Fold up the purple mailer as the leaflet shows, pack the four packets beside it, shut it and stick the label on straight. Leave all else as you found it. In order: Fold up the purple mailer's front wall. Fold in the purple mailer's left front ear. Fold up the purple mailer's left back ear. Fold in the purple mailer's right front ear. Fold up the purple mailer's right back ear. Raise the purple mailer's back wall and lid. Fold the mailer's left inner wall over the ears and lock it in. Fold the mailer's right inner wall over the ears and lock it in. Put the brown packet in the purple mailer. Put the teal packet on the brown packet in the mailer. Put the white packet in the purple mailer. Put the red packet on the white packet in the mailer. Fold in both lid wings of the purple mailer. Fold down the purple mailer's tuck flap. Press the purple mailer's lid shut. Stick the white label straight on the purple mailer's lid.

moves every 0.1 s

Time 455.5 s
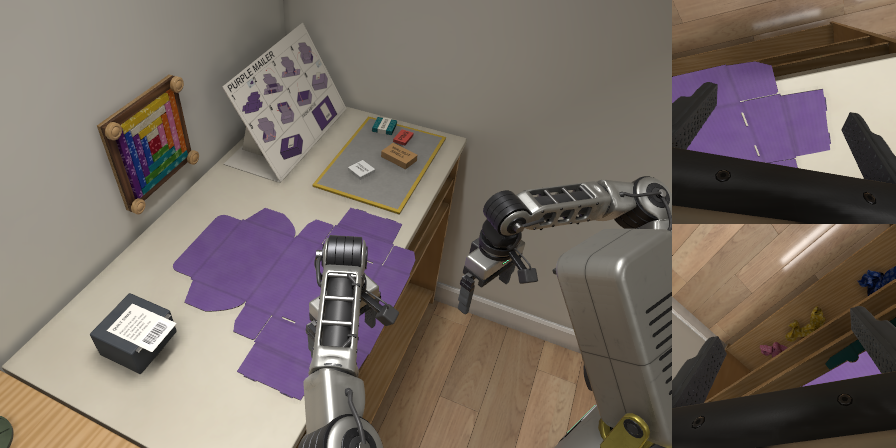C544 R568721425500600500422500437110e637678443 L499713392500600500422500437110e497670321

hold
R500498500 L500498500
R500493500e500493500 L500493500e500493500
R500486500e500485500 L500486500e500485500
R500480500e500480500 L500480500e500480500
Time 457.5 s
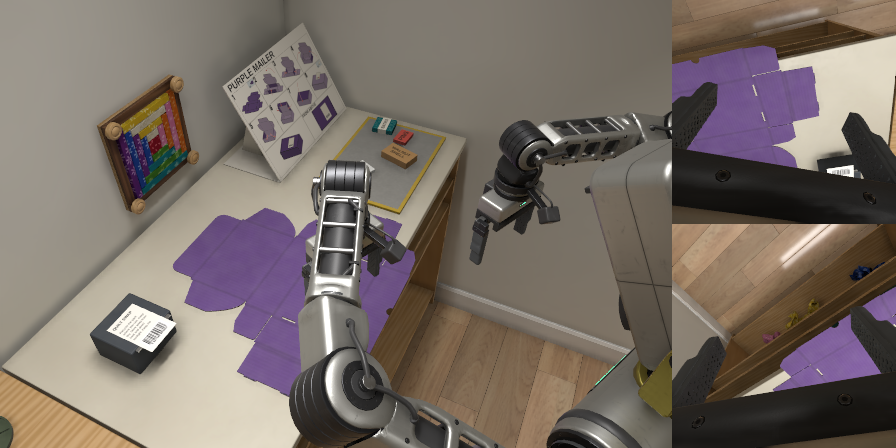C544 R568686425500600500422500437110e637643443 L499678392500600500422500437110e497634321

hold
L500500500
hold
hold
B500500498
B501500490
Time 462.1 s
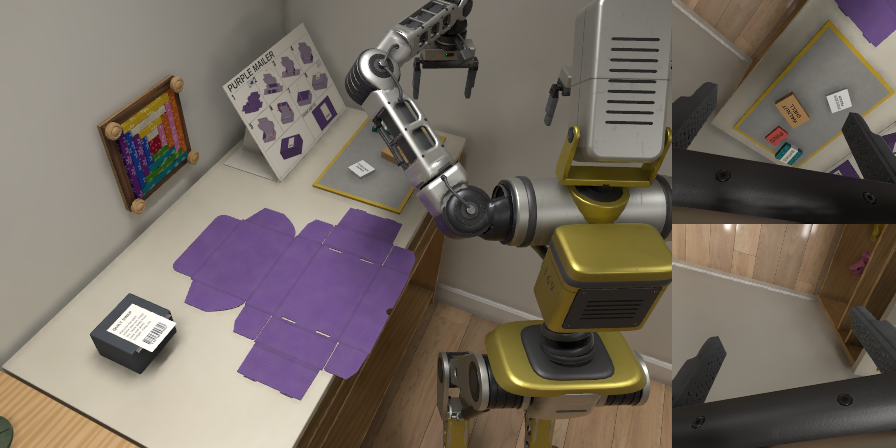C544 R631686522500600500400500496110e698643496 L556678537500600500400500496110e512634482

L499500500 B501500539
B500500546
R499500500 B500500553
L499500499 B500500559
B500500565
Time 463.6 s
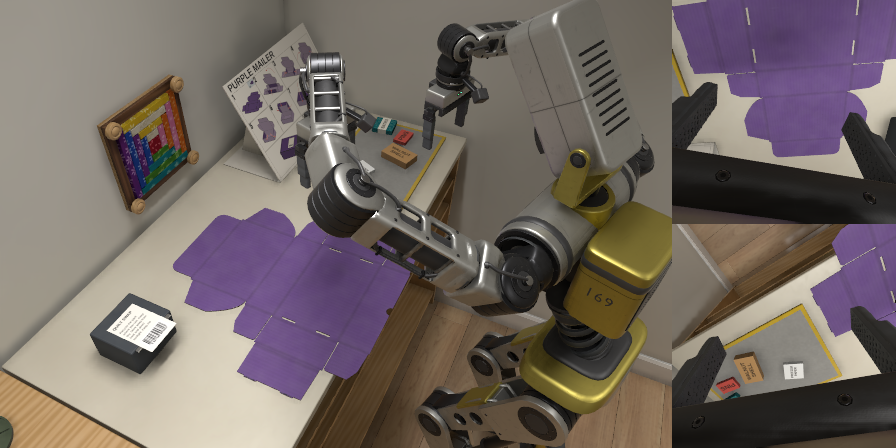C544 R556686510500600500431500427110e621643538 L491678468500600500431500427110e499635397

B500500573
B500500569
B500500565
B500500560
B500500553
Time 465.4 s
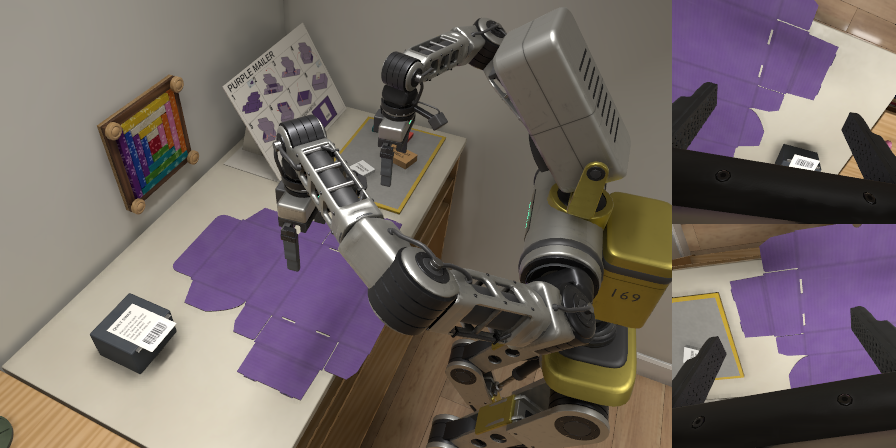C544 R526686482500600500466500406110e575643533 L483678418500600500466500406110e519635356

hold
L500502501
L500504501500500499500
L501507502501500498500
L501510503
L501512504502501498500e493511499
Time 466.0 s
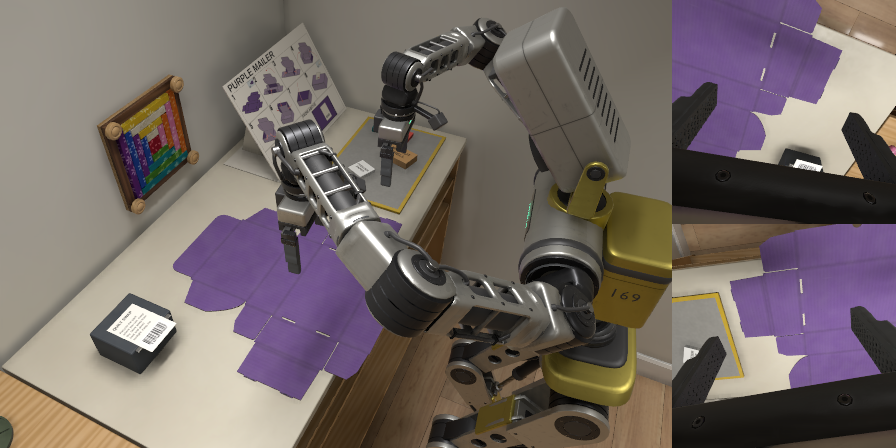C544 R526686482500600500466500406110e575643533 L484681419502600501466502406110e518636356

L501515505502501497500e492514499
L501518505502500497500e492515499
L503519506502500497500e492516498
L504521507503500496500e492517498
L504524506504500495500e492519497
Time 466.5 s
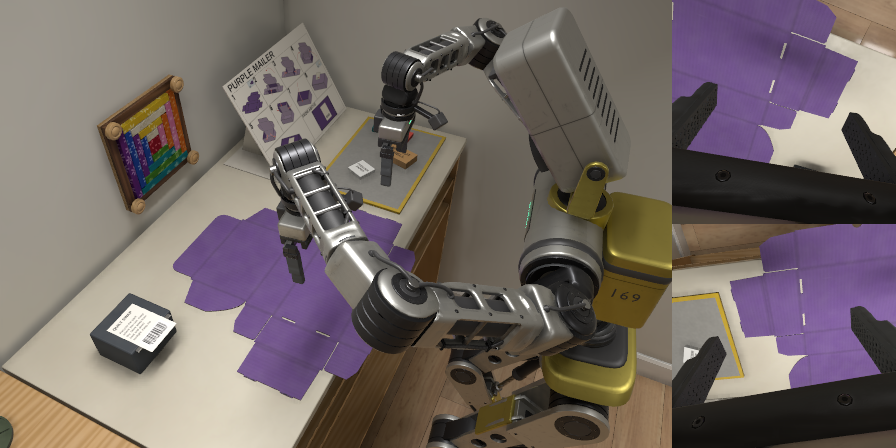C544 R526686482500600500466500406110e575643533 L485691422508600505465508406110e513644356

L505526506504500495500e491522497
L506527507504500495500e491524497
L507528507504499495500e492526497
L504530510506499497500e494527495
L494529515510500504500e496525493
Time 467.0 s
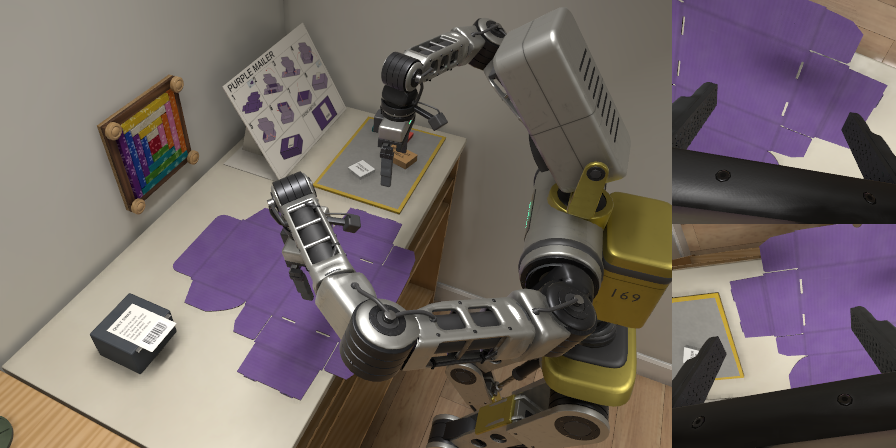C544 R526686482500600500466500406110e575643533 L488706426517598514467519407110e509658354

L482522521514501513500
L475513524516502519500
L473505526517504522500
L474499527518507524500
L477492529519509525500
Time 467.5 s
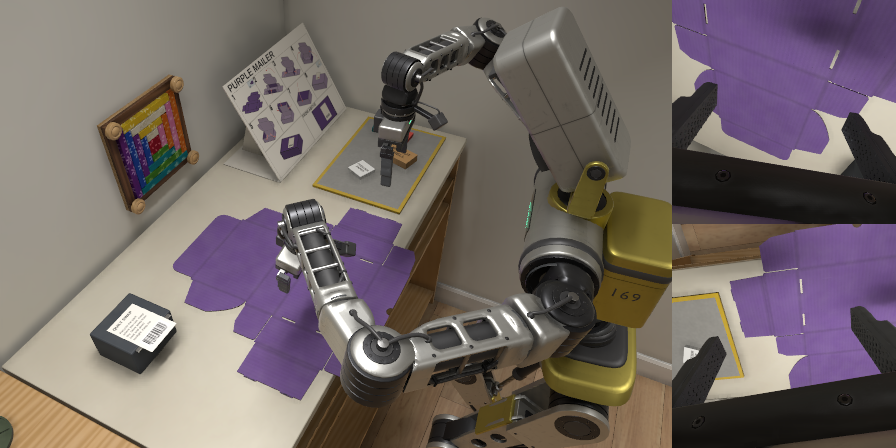C544 R526686482500600500466500406110e575643533 L476713439486590542453531418110e509666349

L482485530519510526500e503506491
L488480530520512526500e503505492
L495474529520514527500e504508489
L502469528520516529500e503509492
L506464527518519534500e503508492
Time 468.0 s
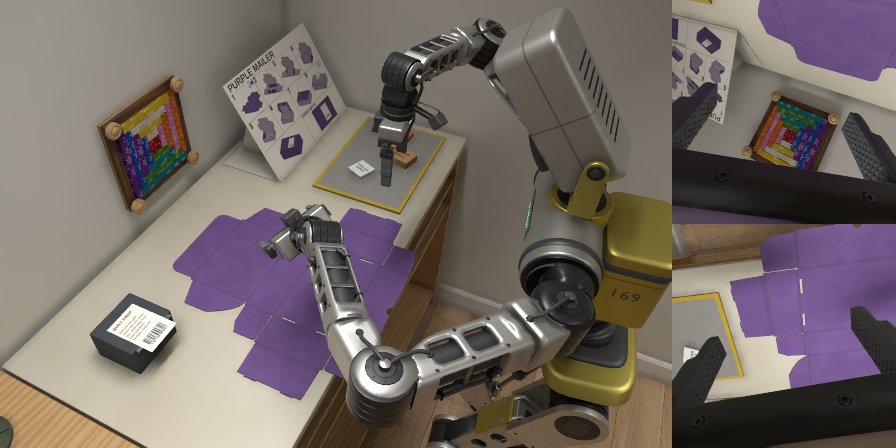C544 R526686482500600500466500406110e575643533 L470701455464554576420525445110e511670344

L509460526516522539500e501506497
L516462523513524543500e500504500
L528465520512525545500e500502500
L542472515511527545500e500506500
L553480510510530545500
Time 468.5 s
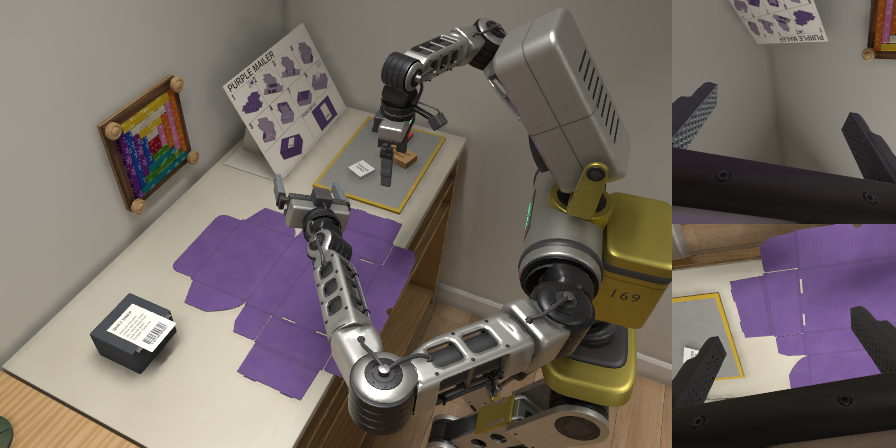C544 R526686482500600500466500406110e575643533 L483682467482508598409461487110e511672344

L560490503509531544500
L566503495508533542500
L569515487507534541500e500505499
L568526478506536539500e499508500
L563536468504537537500e499506501
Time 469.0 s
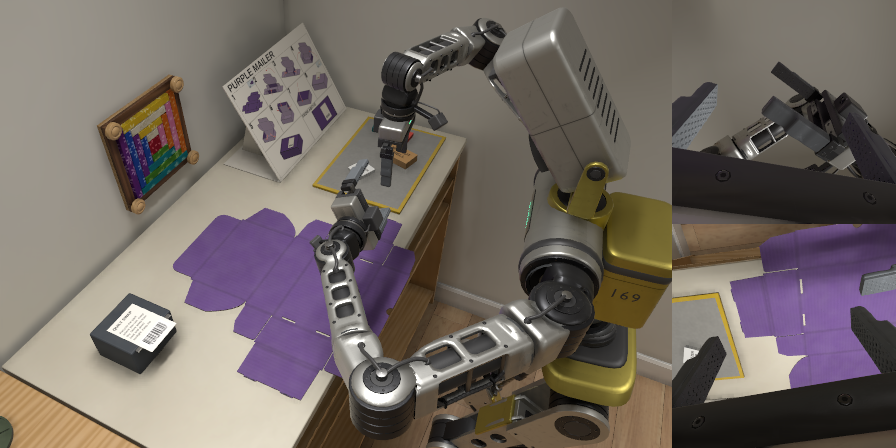C544 R526686482500600500466500406110e575643533 L519686463543502590468407517110e511675343

L556544459503538535500e499503500
Re500501500 L548549453501539532500e499503502
Re500500500 L539547452499538530500e498503504
Re500499500 L531540458499535528500e497504507
Re500500500 L523532467499531527500e496504509
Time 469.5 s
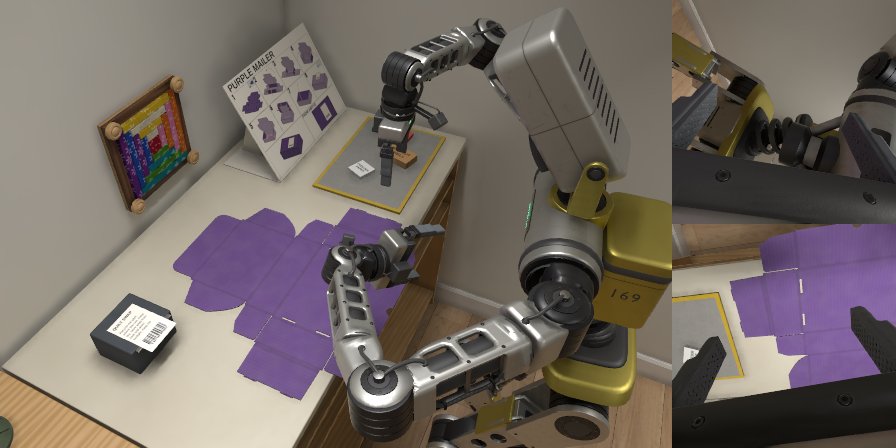C544 R526686482500600500466500406110e575643533 L543709439580539545538408512110e511677344

L514527474499527527500e496505510
L505524479500524527500e496504510
L497522483500522527500e495504511
L491520486500520527500e496504511
L485516490501517527500e497506509
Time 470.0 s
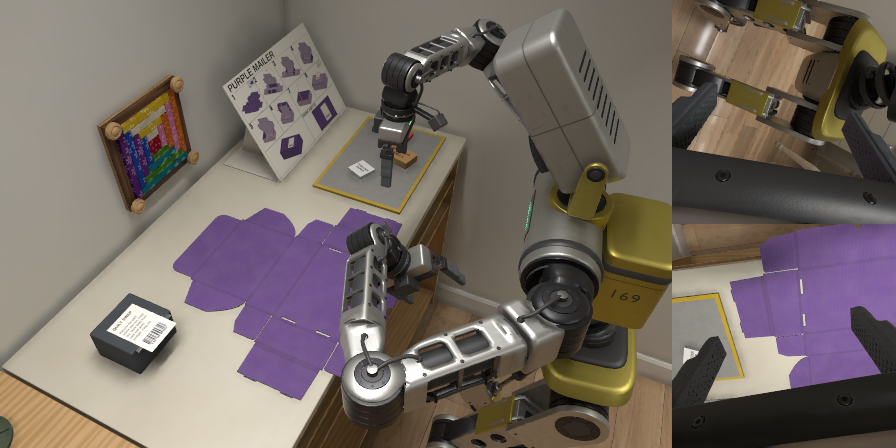C544 R526686482500600500466500406110e575643533 L546722428566574513576436488110e508680350

L481512494502514526500e497502508
L478510497501512525500e497506509
L476504500501510524500e497504507
L477501501502508522500e498502506
L477499503502507521500e498504506
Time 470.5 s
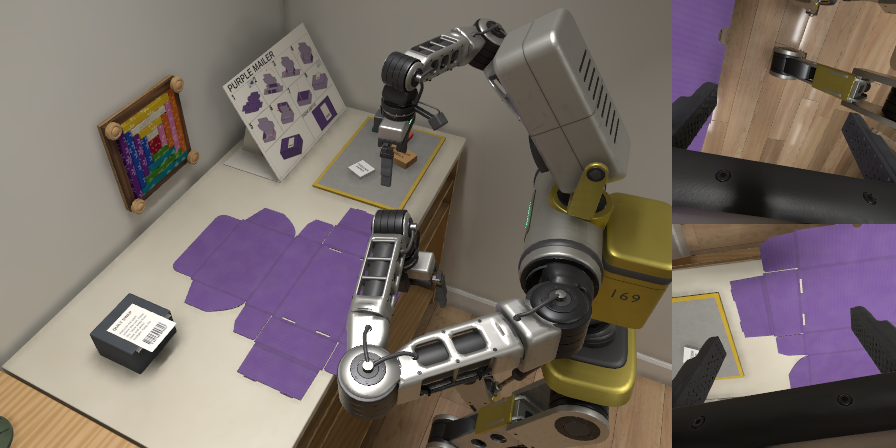C544 R526686482500600500466500406110e575643533 L534727426526596504591477466110e507681354

L478496504503505520500e499504506
L480494505503504518500e499505506
L481492505503503516500e499503506
L483492505503502514500e499502504
L485492504503501513500e500502505
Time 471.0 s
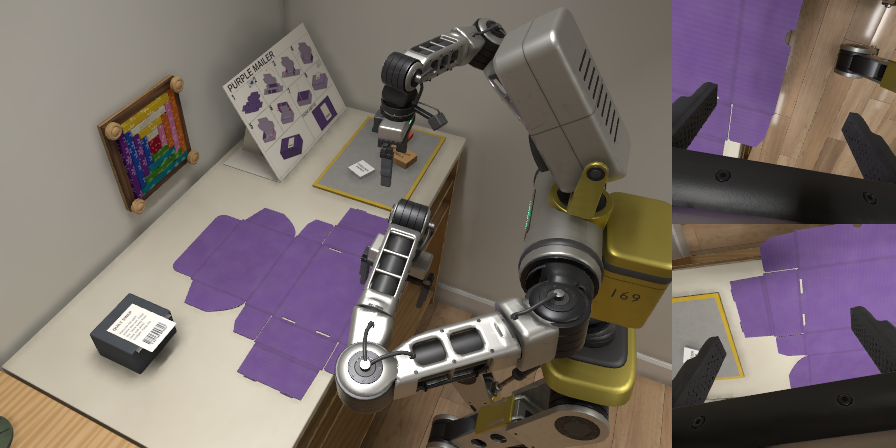C544 R526686482500600500466500406110e575643533 L522723429490599509590513458110e506683356

L487491504502500511500e499502505
L490492503502500509500e499502503
L492494503502500507500e499502501
L493495502502500506500e500501501
L496496501501500504500e500500501
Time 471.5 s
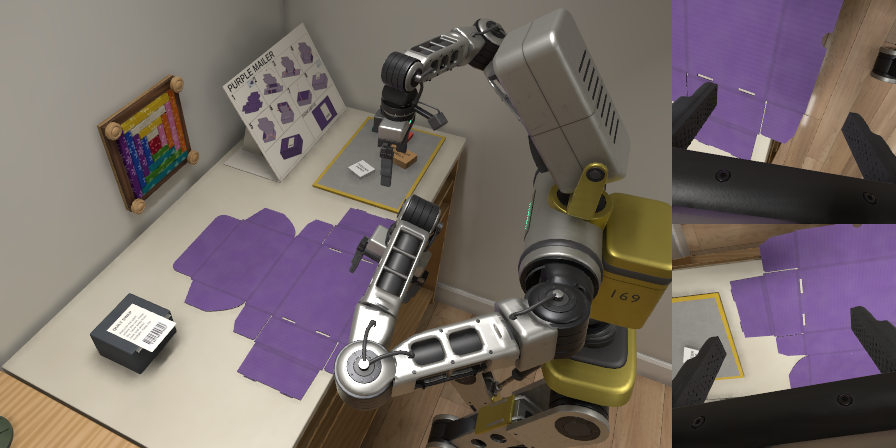C544 R526686482500600500466500406110e575643533 L517719430475596513587528459110e506684358

L498498501500500502500e500500503
hold
L500500500
hold
hold
R495509499500514500500 L500503500
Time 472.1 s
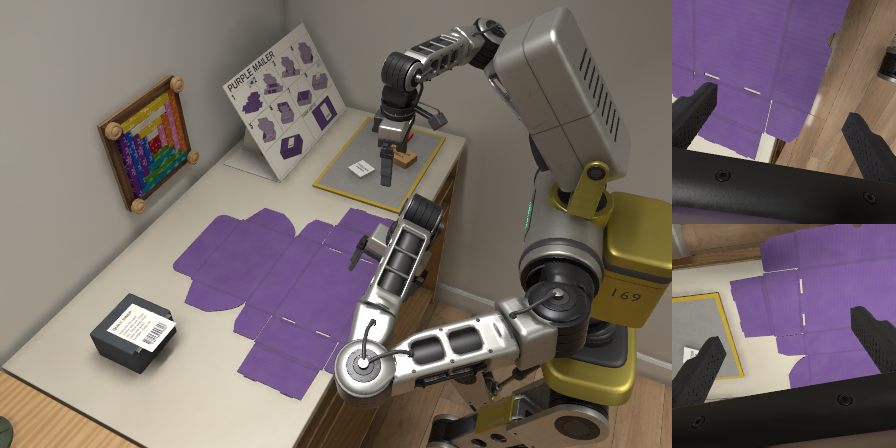C544 R526686482500600500466500406110e575643533 L516719431472595513586531459110e506684358

R491518498500529500491 L500506500500500500494e500498497
R489522498500534500500 L500508500e500498497
R489522498500534500500 L500507500
R489522498500534500500 L500506500
R489522497500535500492e493500495 L500507500500500500493
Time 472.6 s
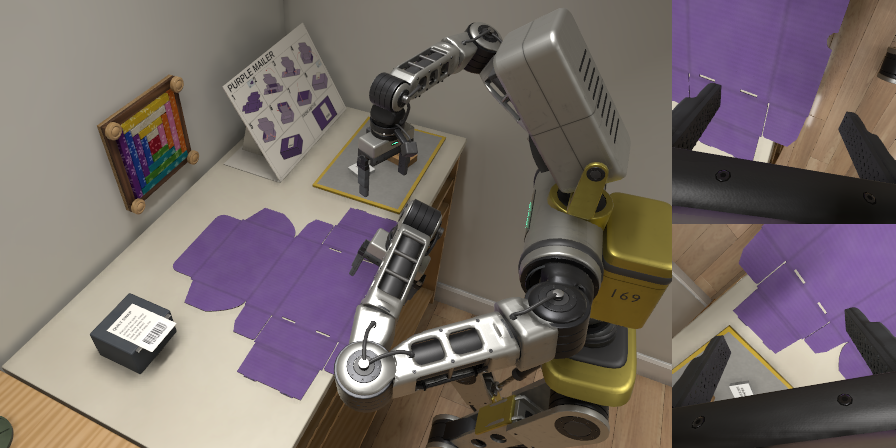C544 R520697481500600500419501441101e571645531 L516722431472595513586531459104e506685357

R489521497500535500500e494500495 L500507500
R489521498500534501500e493502495 L500507500
R489522498500534501500e493503495 L500508500
R489522498500534500491e492503494 L500507500500500500494
R490522497500534500500 L500507500
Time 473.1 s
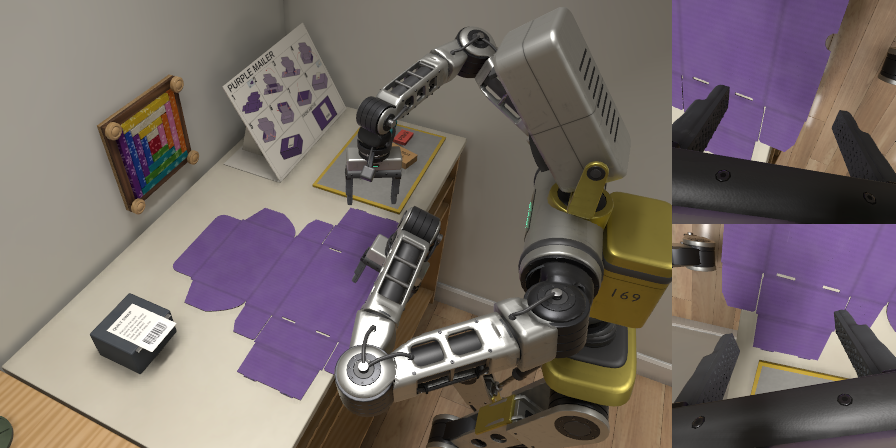C544 R514709479500600500400500503084e567645528 L516726431472595513586531459091e507687357

R489521497500534500500 L500507500
R489521498500534500500 L500507500
R489522498500534500491 L500507500500500500494
R489523498500534501500 L500507500
R489523498500534501500e491503490 L500507499
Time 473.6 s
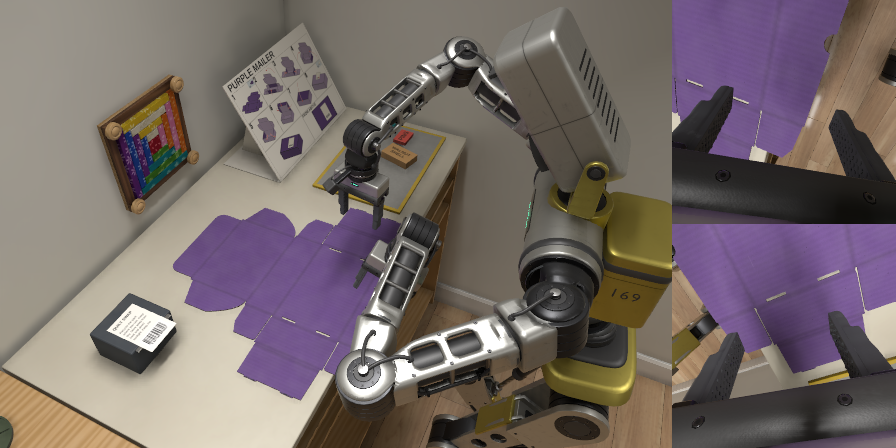C544 R508721478500600500422500562075e561649524 L516730431472595513586531459085e507689356

R489522498500535500500 L500508500
R488522497500534500491 L500508500500500500493
R488523497500534500500 L500507500
R488523498500534501500 L500507500
R489522498500534501500 L500508500
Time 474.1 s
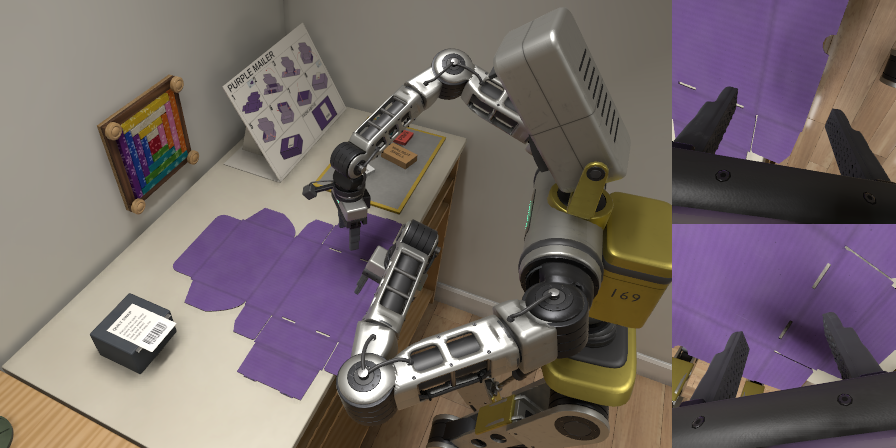C544 R502734477500600500476500597066e555653518 L516734431472595513586531459078e508691356

R489523498500534500491 L500508500501500500494
R489523497500533500500 L500508500
R490523497500530500500 L500508500
R492522498500524500500 L500509500
R494521499500518501500 L500510500
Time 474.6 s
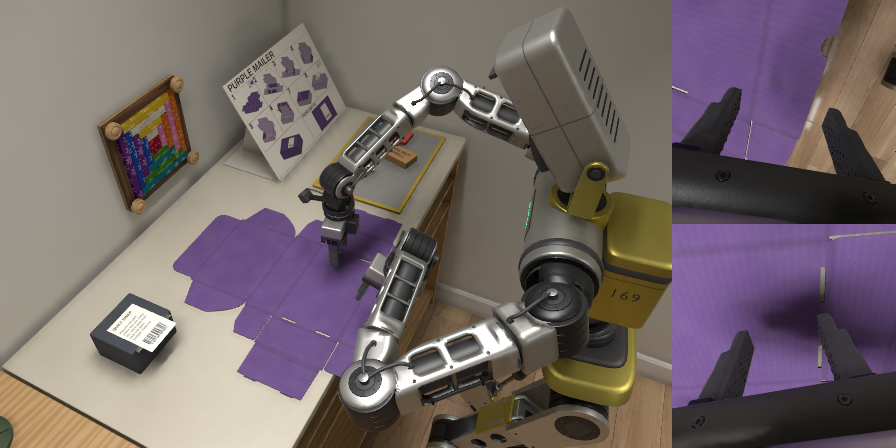C544 R497745476501600500529500596057e550660512 L516738431472595514586531459072e509693355

R496521499500512501500 L500511500
R498520500500506500497 L500512500500500500497
R500521500500502500497 L500513500
R500519500 L500513500500500500497
R500517500 L500508500
